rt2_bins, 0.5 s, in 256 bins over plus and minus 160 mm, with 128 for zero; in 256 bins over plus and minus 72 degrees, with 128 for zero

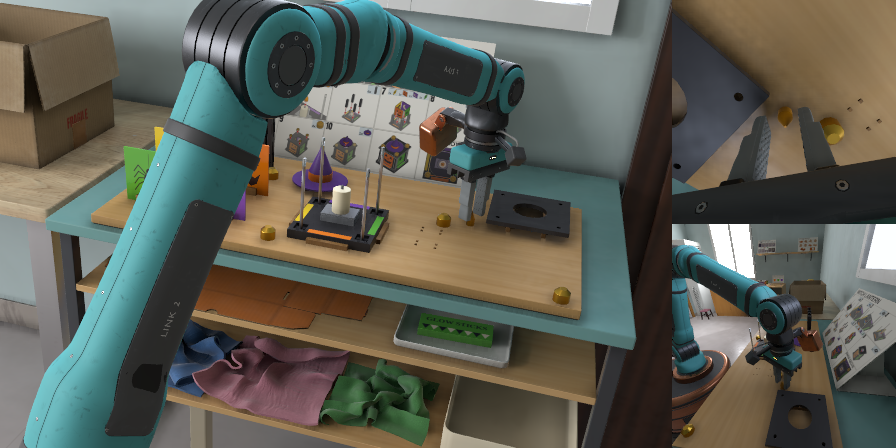R 831 -304 45, 0 0 -100, -87 49 0, 27. Camera -422 -457 607, 86 27 -44, 33 -94 7

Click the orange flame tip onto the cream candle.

0 128 128 124 128 128 128 191
